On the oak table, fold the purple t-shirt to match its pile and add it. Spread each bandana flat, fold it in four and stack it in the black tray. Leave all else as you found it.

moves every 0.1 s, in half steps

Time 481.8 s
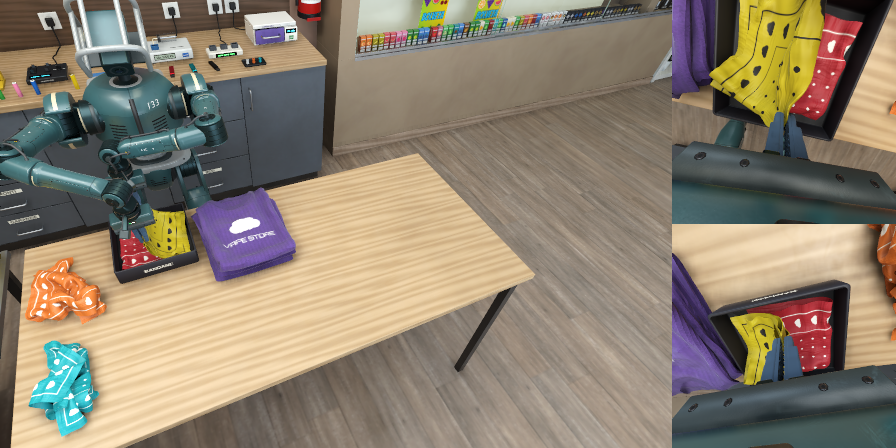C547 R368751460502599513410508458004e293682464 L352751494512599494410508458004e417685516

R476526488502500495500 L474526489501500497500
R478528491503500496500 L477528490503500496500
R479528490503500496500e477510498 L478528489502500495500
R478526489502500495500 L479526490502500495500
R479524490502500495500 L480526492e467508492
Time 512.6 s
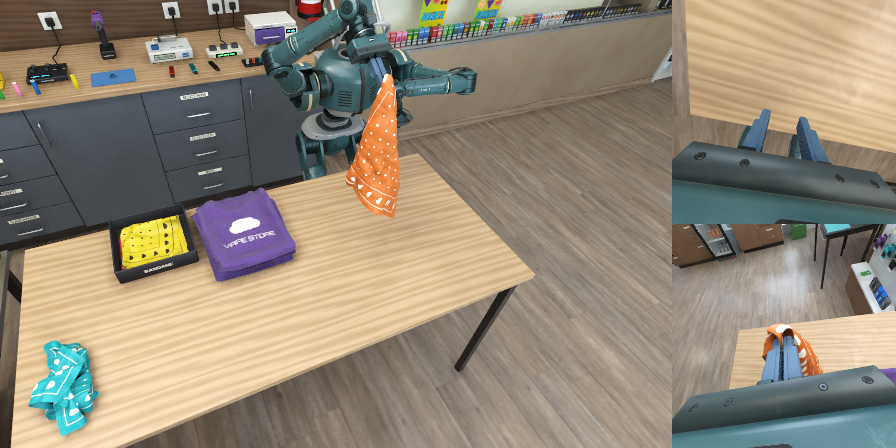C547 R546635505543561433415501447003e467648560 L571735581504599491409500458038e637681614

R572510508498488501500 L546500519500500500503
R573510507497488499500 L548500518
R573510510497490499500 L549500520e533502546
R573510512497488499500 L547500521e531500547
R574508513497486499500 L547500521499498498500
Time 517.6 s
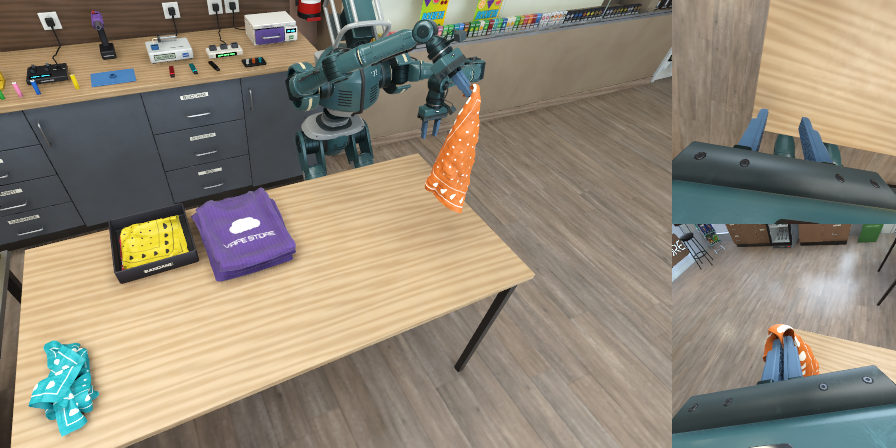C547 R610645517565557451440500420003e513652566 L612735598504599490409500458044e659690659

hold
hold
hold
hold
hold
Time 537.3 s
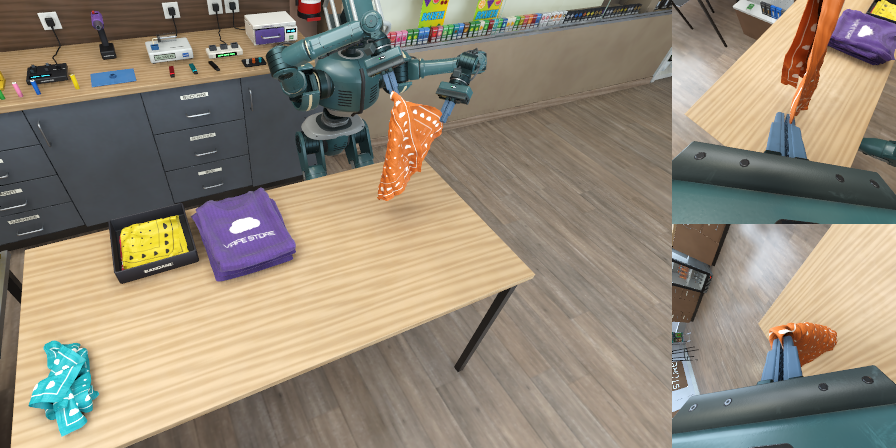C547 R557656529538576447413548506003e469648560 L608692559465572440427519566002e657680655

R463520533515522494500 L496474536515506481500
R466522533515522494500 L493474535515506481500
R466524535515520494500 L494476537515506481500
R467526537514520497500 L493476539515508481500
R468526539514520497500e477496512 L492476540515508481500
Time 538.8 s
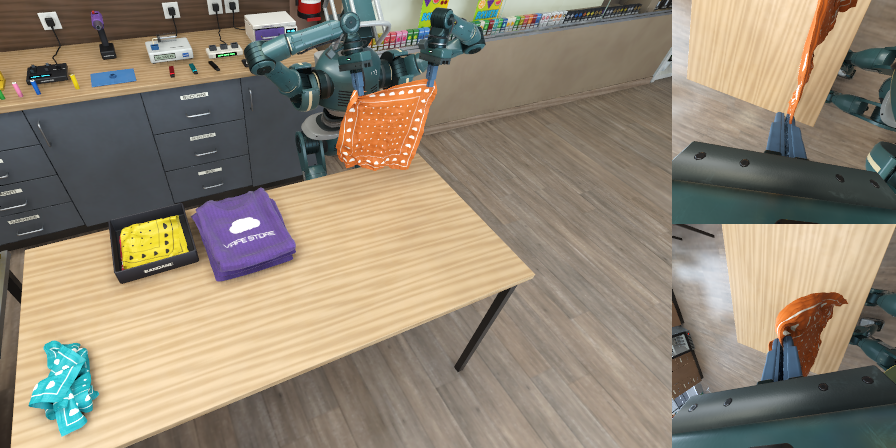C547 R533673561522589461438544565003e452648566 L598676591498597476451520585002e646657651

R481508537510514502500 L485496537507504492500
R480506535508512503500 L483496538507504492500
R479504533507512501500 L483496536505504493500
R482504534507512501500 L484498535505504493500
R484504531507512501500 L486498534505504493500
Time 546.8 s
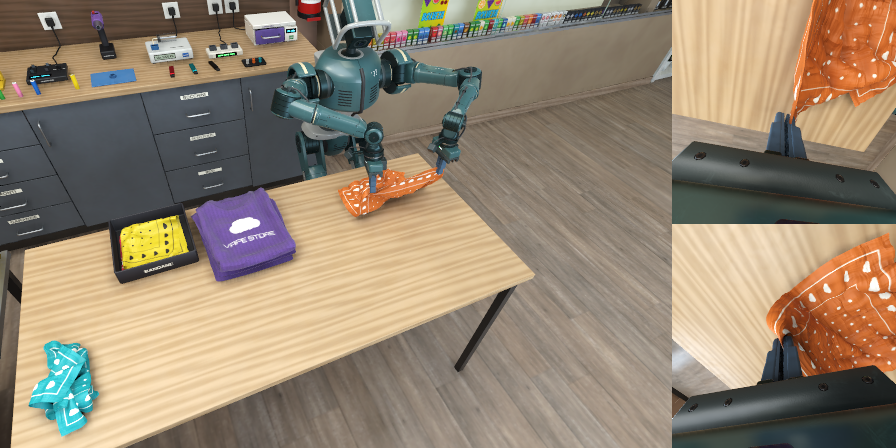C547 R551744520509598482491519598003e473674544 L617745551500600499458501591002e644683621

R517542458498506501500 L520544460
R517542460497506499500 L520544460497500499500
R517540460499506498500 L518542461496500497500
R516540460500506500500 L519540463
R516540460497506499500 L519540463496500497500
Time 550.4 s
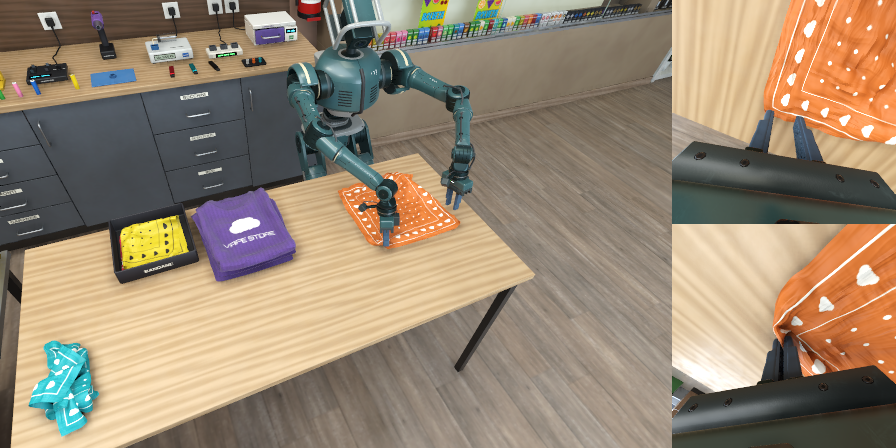C547 R566778489512596475510524597003e500702543 L628762527507599486447515583029e634695608

L470478574505482504500
L465482581503482505503e544472550
L464486584505482504500e537470551
L464490584505482504504
L465496576505480506500
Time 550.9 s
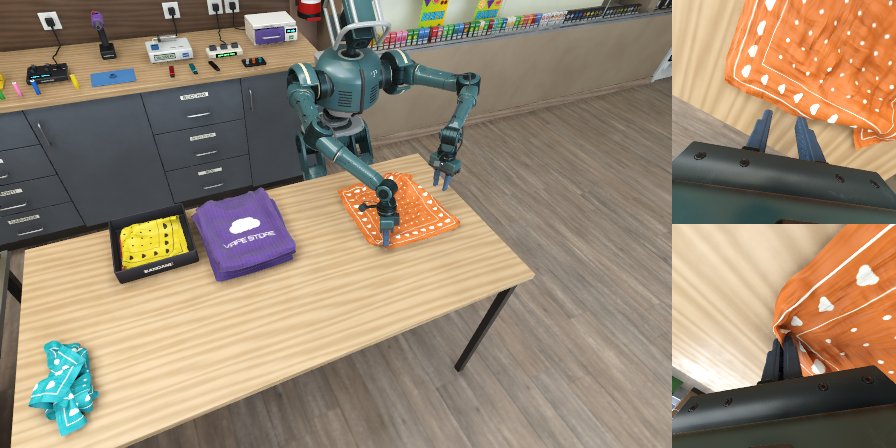C547 R566779489512596475510524597003e499702543 L619757549505599490433511573033e645688621

L469498570505480506500
L469502567505480504500
L470504565504480503500
L471506562504480503500e512492523
L473508561504480503500e512494523
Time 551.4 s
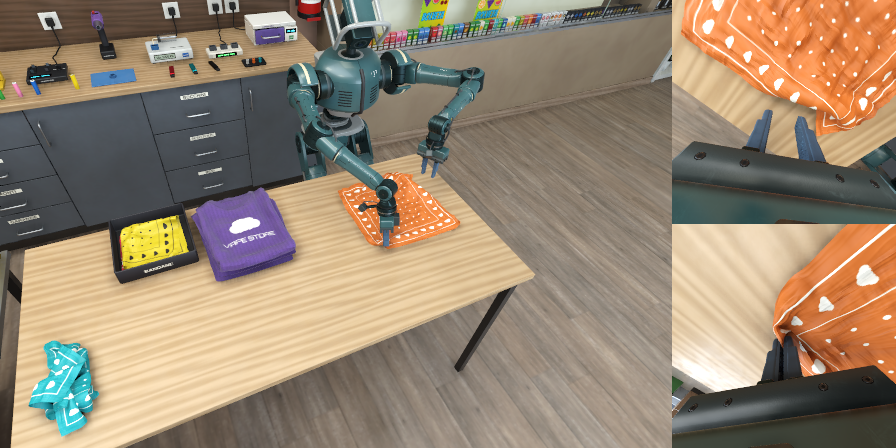C547 R566778489512596475510524597003e499702543 L611758567503600494420506559033e650687630

L472510559504480503500e512498523
L474512558505480504503e506502517
L476512553505482504500
L476514550504484503500
L477516548504486503500
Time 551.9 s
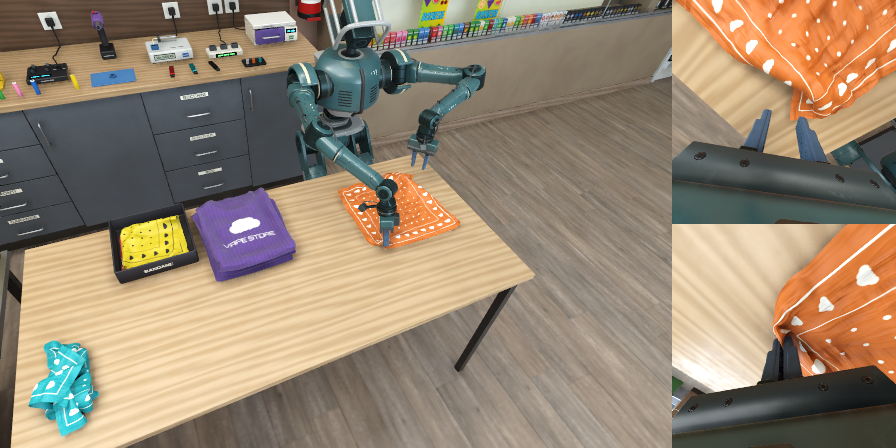C547 R566778489512596475510524597003e500702543 L603761582501600498410502544036e653688636

L478516545504486503500
L481516541503486501500
L484514535503488501500
L490508521
hold
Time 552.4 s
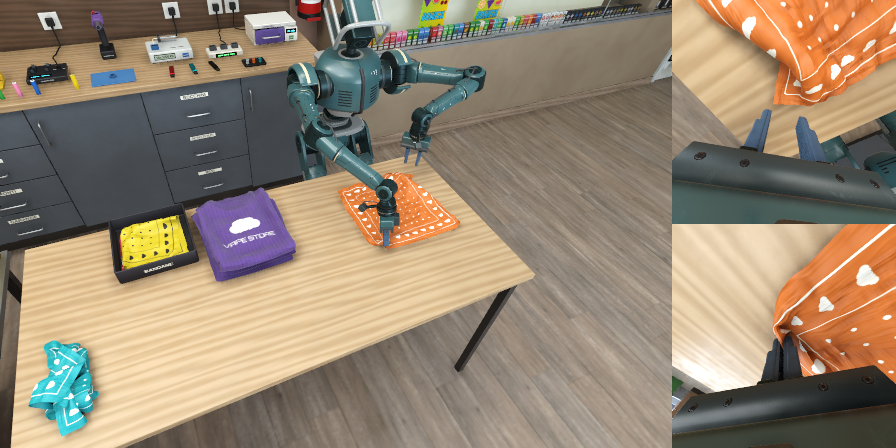C547 R566778489512596475510524597003e500702543 L599764592500600500406500534036e654690638

hold
hold
L501506497500504500494
L501514493500508500487
L500518491500510500500
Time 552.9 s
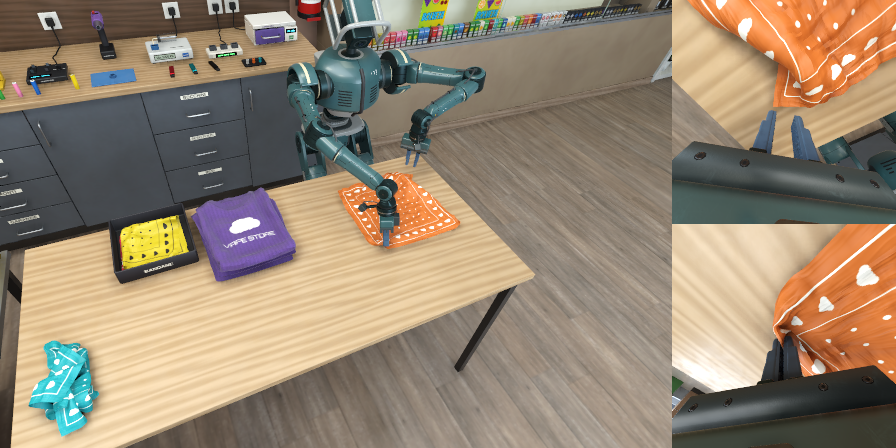C547 R566778489512596475510524597003e500702543 L599767591500600500407500538023e654690637

L500520491500512500490
L498522492500512500500
L498524492500514500493e496506488
L501526493500514500500e497502490
L500526496500512500500e498506492
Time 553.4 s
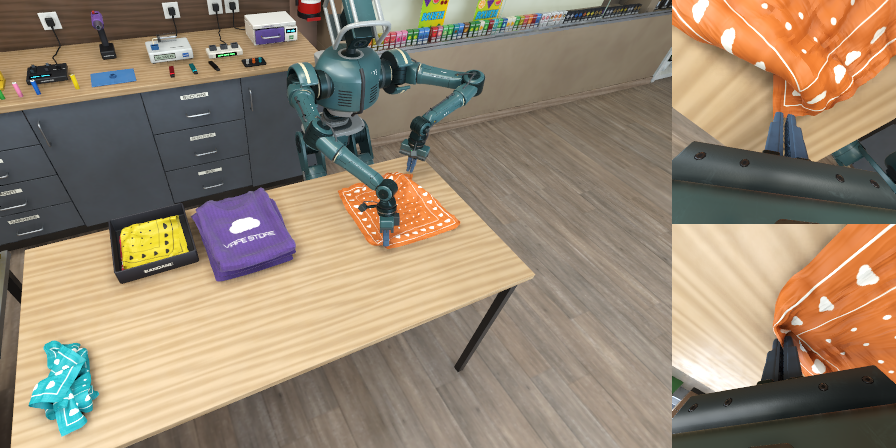C547 R566778489512596475510524597003e500702543 L599773589500600500413500549005e653692634

L498526496500510500500
L498526496500510500495
L499526498498508501500
L500524500498506501500
L500520500500506500500
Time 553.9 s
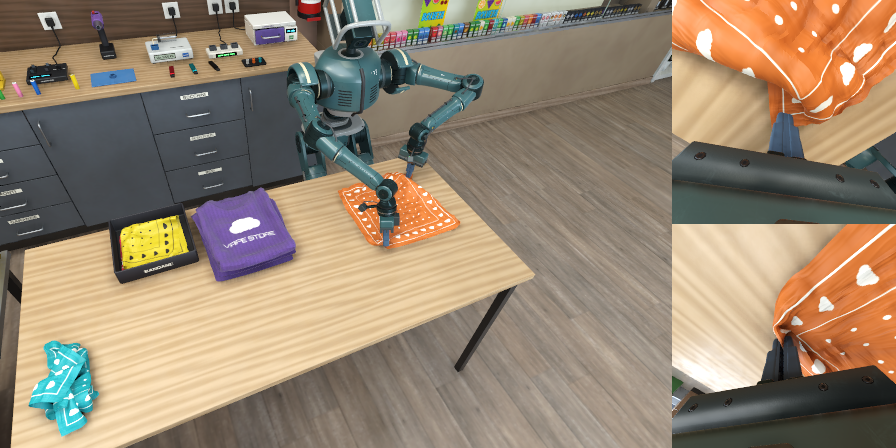C547 R566778489512596475510524597003e500702543 L599780589500600500417500556000e652696632

L499518498
L501510502500496500500
L502506508500488500500
L503508510500482500500
L504508512500480500500
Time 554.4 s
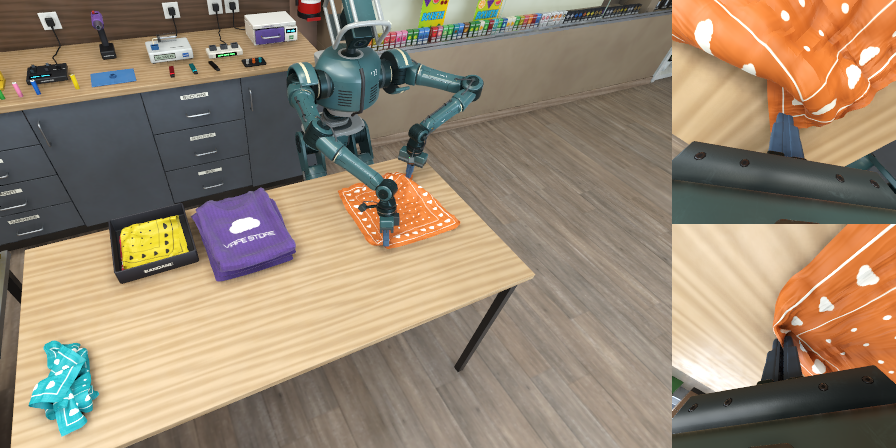C547 R565778489512596475510524597003e500702543 L599781590500600499413501549000e653697633

L504508516503478501500
L504508516503476501500
L505508518502474499500
L505508518502472499500
L505508518501472502500
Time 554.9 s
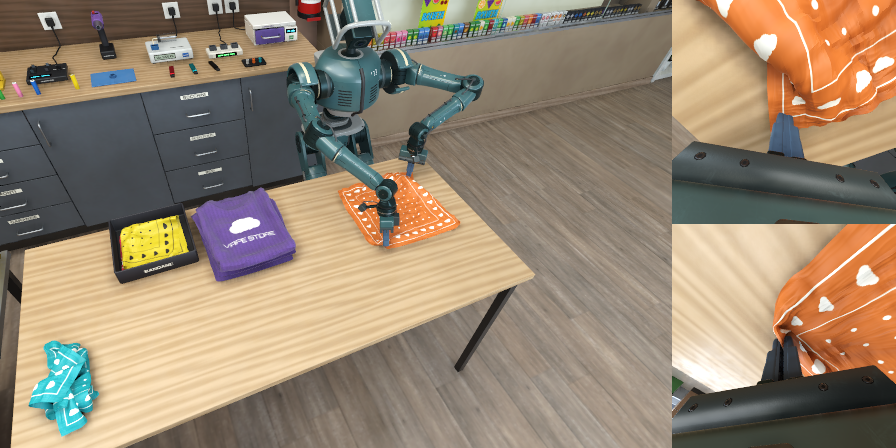C547 R566778489512596475510524597003e500702543 L599781593500600499404501527000e654698636

L503508519501472502500
L503508519502474499500e505502506
L504508516502474499500e503500505
L504508516503476501500
L504508516503478501500
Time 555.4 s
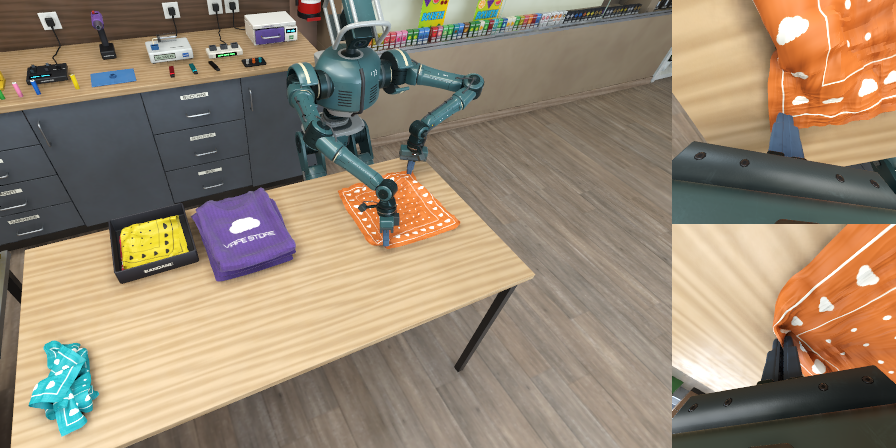C547 R566778489512596475510524597003e500702543 L600781596500600499400500504000e655699639

L503508514503480501500
L504508512502484499500
L502508508502490499500
hold
hold
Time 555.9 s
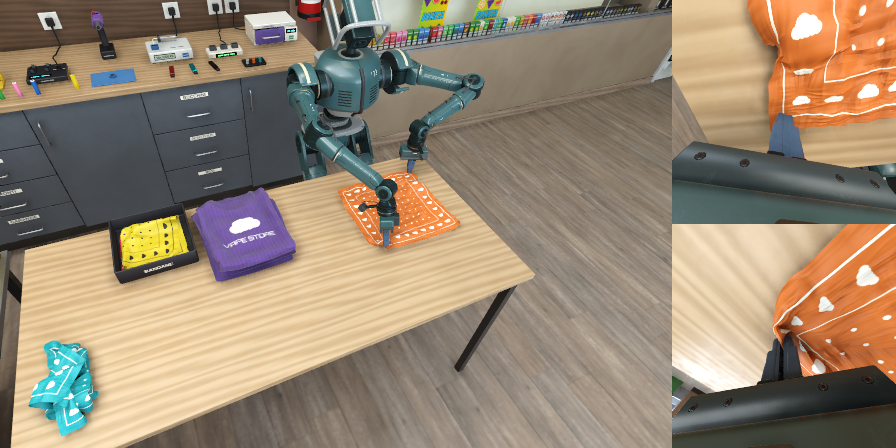C547 R566778489512596475510524597003e500702543 L600781597501600499400500495000e656699640

hold
hold
hold
R499500498500500500510 L500502504
R499500498500500500519 L501496506
R497500499 L502490504
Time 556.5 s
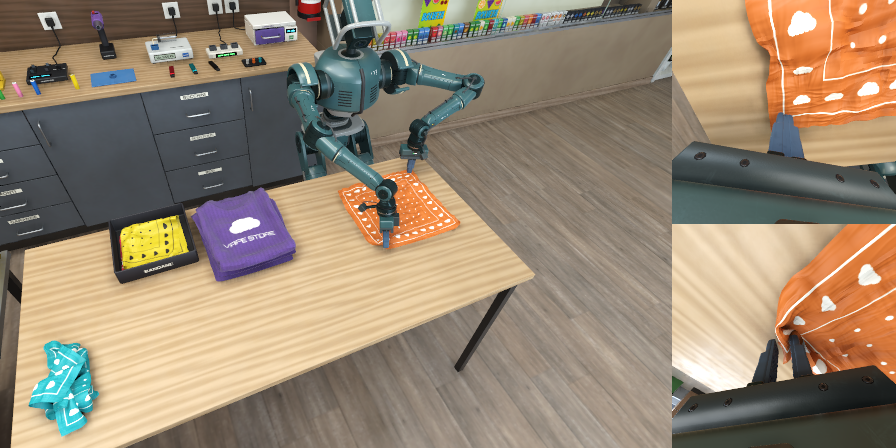C547 R565778489512596475510524597022e499702543 L600780598500600500400500495000e656699640

R497498499500500500505 L500484500500500500510
R497486499 L502474495500506500508
R499474498501498502500 L504464491500512500513
R500466500501496502500 L506460490500516500500
R498464501501496502503 L507462487500518500506
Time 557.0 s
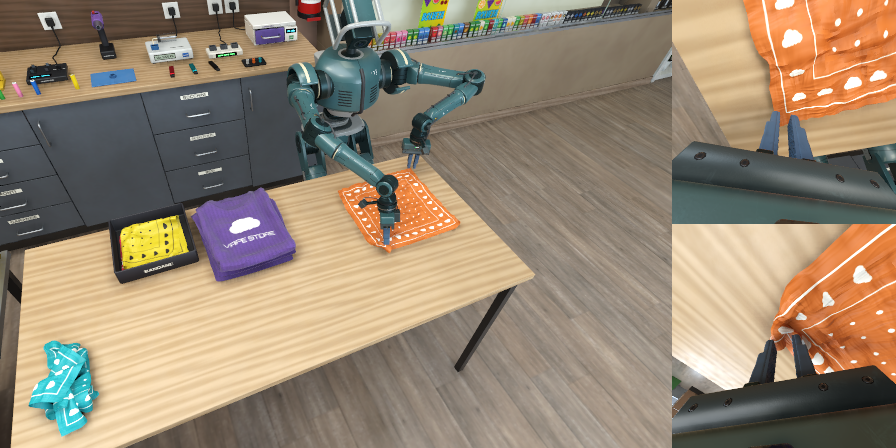C547 R565773489511596475508524597026e498699543 L601772596500600500400500504017e656695642

R497466499501496502500 L509468482500522500500
R496468502501494502500 L510476475500524500503e496478493
R494472505504490503500 L512480471500526500500e495480491
R488474508507488505504 L516480465500528500504e495488489
R482478518508486507500 L517482460500530500500
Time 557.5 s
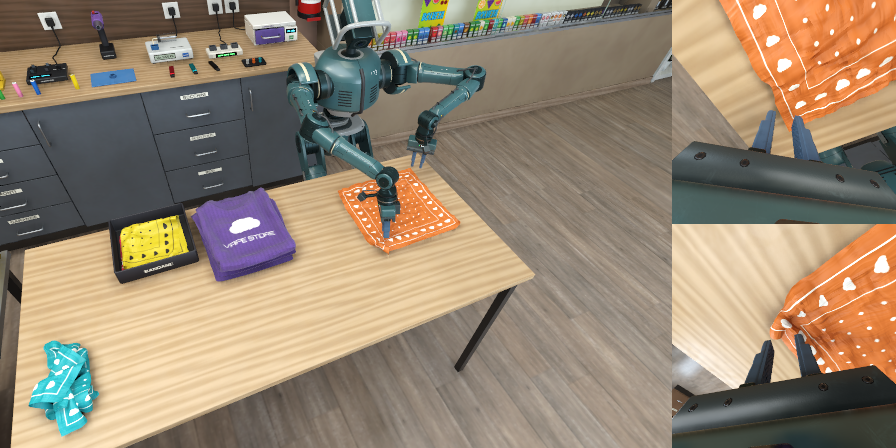C547 R563764490510597480499520598030e496695542 L605765588500600500404500528024e655691641

R473478527505484506500 L519484454499532498504
R467482537505484506500 L520486451499532498500
R463486542508484507504 L520488451500532500504
R464488543508482507500e459474499 L521494453500532500500
R464492543508482507500 L519496454500532500500
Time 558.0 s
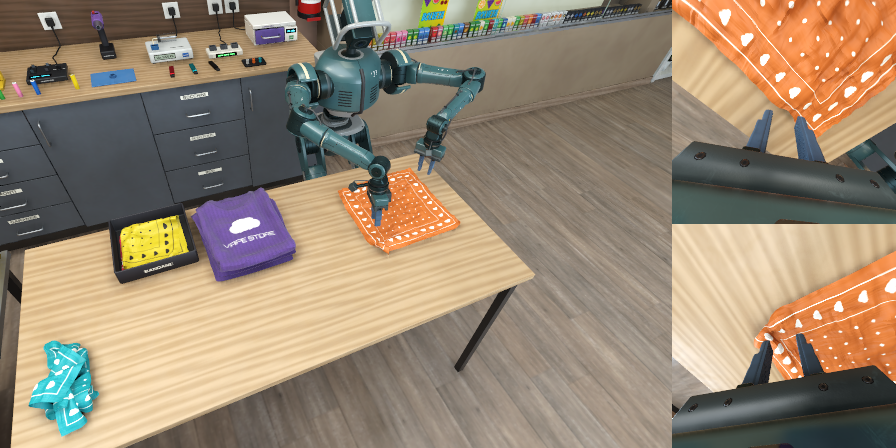C547 R554760501507599487481514597034e485688541 L611762575500600500417500556032e653690635

R467496542508484507500 L517498458499532498500
R473500539507486505503 L518500461499532498504
R476502537507486505500 L517500462500530500500
R475504535507486505500 L516500465500530500500
R477506534509488504500 L512502467500528500500e491500482
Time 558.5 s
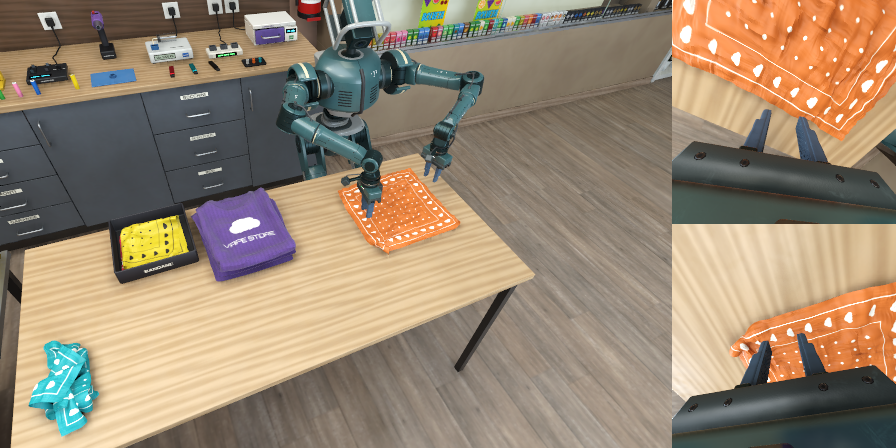C547 R546760511503600494468507594037e477686541 L615762565500600500437500578036e650691629

R479506533508488503500 L513504469499526498503e490500480
R480508531506490504500 L512504471499524498500e489498483
R483510529505490504503 L511504474500522500500
R484508526505490504500 L509502478500520500500
R487506523505492502500 L509502482500518500500
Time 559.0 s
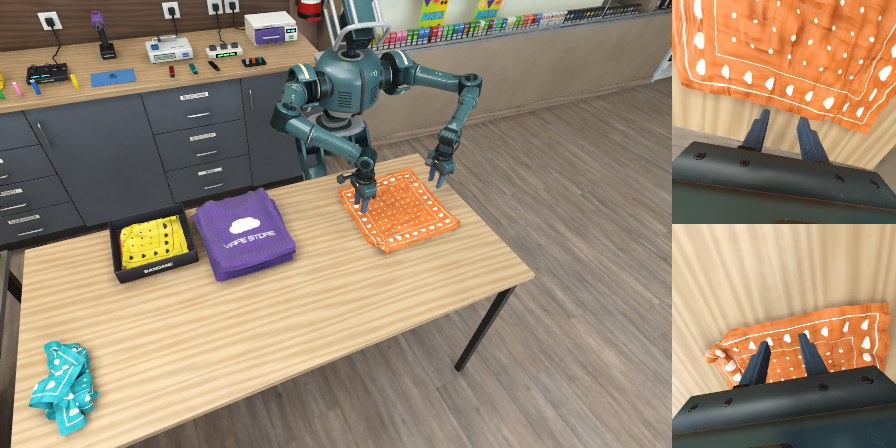C547 R541762519500600499458501591040e472686542 L618763558500600500455500589039e648692625

R492506515 L505502488
hold
hold
hold
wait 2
R502512495 L499512503
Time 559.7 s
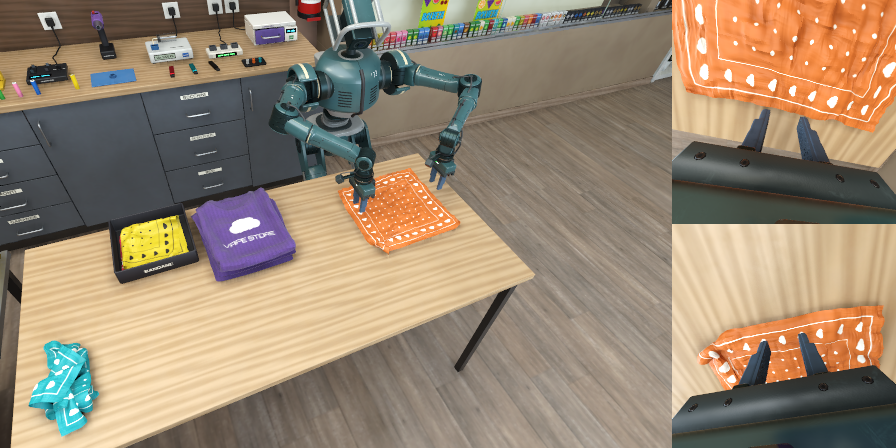C547 R541763520500600500458500591040e471687542 L619763557500600500457500590039e647692624

R504524491 L497524504
R508532489 L500532504500502500500
R508534489 L500536504
R507538492 L498538505
R505538493 L497540504
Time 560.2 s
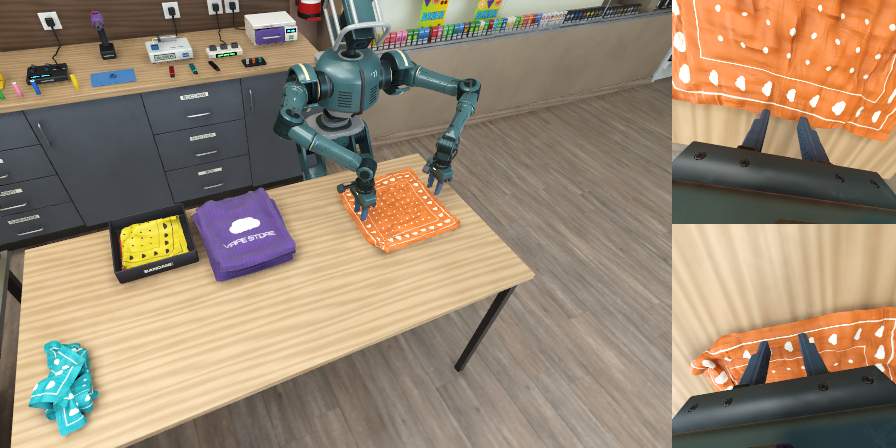C547 R543772518500600501458500591040e474691541 L618773558500600500458500591039e647696624

R504540495 L498540501
R501538497 L500538500
R500532500 L500532500
R500526500 L500526500e497504495
R500516500e506502499 L500514500e498500496
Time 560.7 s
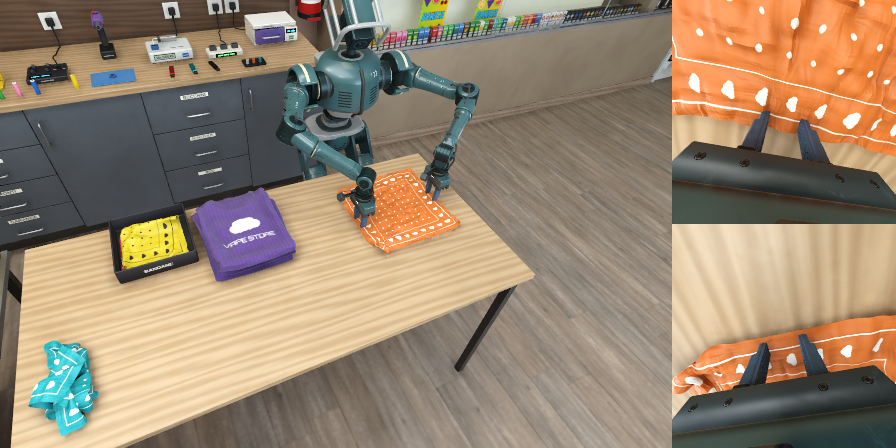C547 R543780517500600500458500591040e477697540 L618781558500600500458500591039e647700622

hold
hold
hold
R500506500500500500496 L500506500500500500497
hold
hold
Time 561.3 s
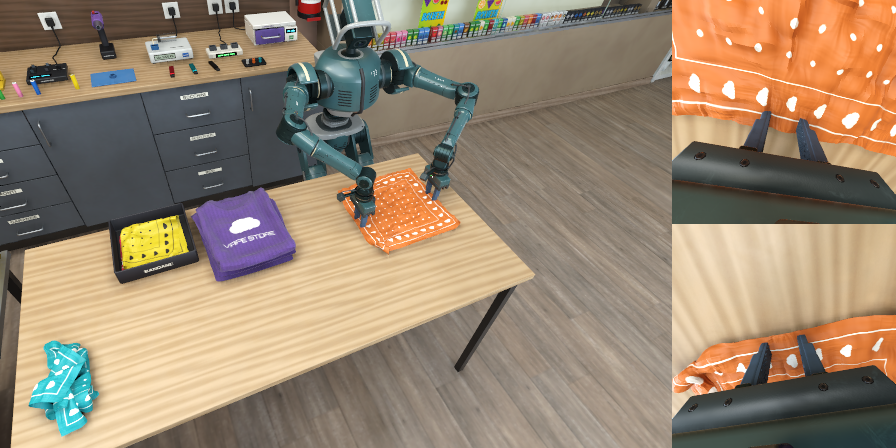C547 R543780517501600500458500591036e477696540 L618781558500600500458500591036e646700622

hold
R498504501501500502496 L500506500500500500496
hold
R499506498
R499506498500500500496 L500506500500500500496
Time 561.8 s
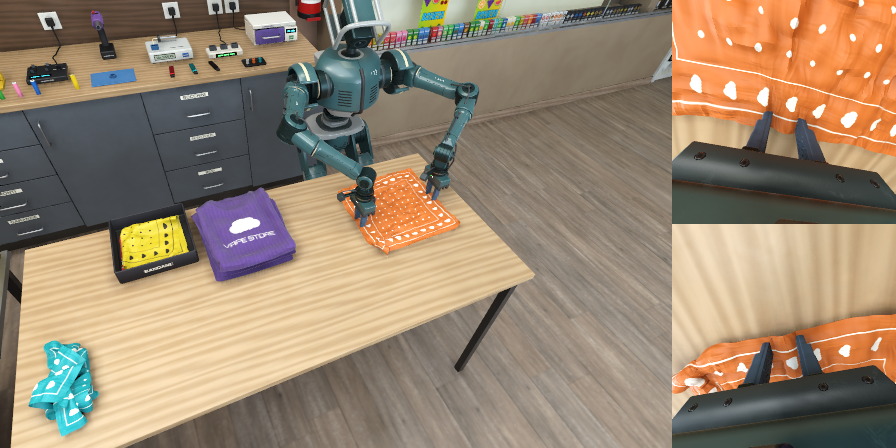C547 R543780517500600500458500591032e477696540 L618781558500600500458500591033e646700622

hold
hold
R498504501501500502497 L502506499500500500496
R498504501501500502497
hold
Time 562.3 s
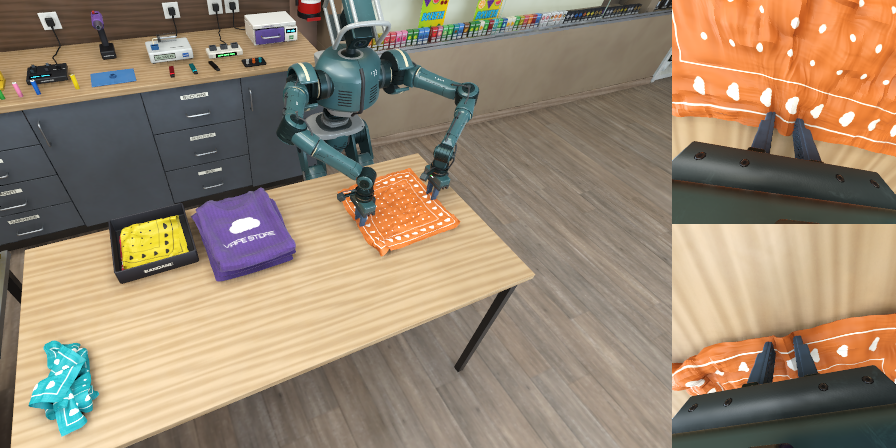C547 R543780517500600500458500591026e477696540 L618781558500600500458500591025e646700622

R500506500500500500495 L501506502500500500496
hold
hold
hold
R498504501500500500497 L500506500500500500497
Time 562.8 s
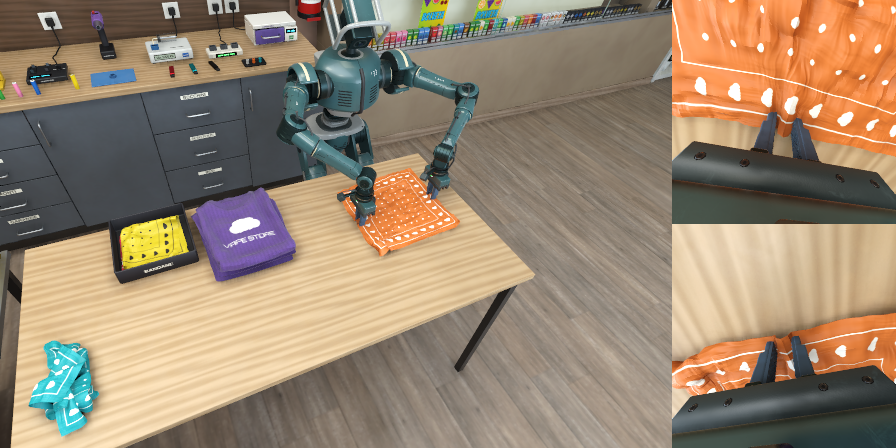C547 R543780517500600500458500591021e477696540 L618781558500600500458500591021e647700622

L500506500500500500497
hold
R498506501501500502496 L501506502500500500496
hold
hold
